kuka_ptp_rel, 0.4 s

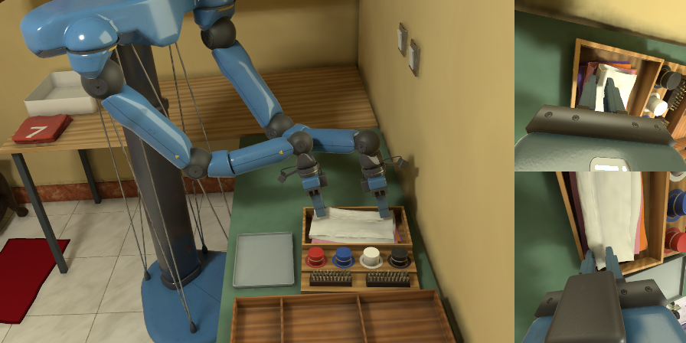R joints -45 30 73 -17 -90 3, 534 150 836, 36 -5 -93, 59 -76 27, 22. L joints 6 31 72 5 -84 -146, 689 259 839, 33 -6 -94, 59 -76 25, 18. Torso joints 639. Base. Camera 1310 -822 1798, -62 57 -54, 72 69 -9

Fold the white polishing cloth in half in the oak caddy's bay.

R: PTP_REL {A1 0.24, A2 0.52, A3 3.62, A4 0.01, A5 -3.89, A6 -1.43}
L: PTP_REL {A1 0.20, A2 0.60, A3 3.25, A4 0.04, A5 -3.86, A6 0.15}
